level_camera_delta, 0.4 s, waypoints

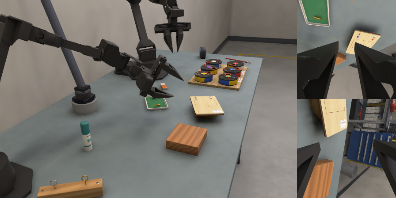R 82 342 830, 87 49 0, 49 -87 0, 66. L 102 269 1071, 8 89 -46, 98 0 18, 20. Camera 477, -1 42 91, 100 3 0

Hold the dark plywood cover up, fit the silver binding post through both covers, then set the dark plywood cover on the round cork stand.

done
